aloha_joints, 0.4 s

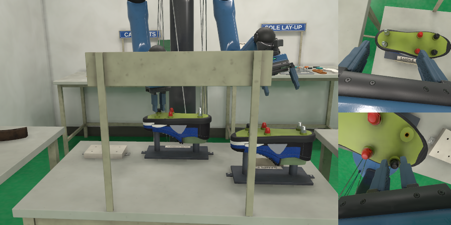R joints -22 15 94 0 -109 168, 491 -52 969, 0 0 -100, 55 -83 0, 24. L joints 19 19 100 0 -79 160, 639 408 1085, 61 21 -77, 6 -97 -21, 94. Torso joints 800. Base. Camera 1803 151 1304, -96 -12 -26, -12 99 -2
[0.332, 0.331, 1.751, 0.002, -1.383, 2.801, 1.00, -0.379, 0.265, 1.640, 0.002, -1.908, 2.933, 0.25, 0.800, 0.000, 0.000, 0.000]

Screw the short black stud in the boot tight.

[0.332, 0.331, 1.751, 0.002, -1.383, 2.801, 1.00, -0.380, 0.263, 1.641, 0.001, -1.907, 2.816, 0.27, 0.800, 0.000, 0.000, 0.000]
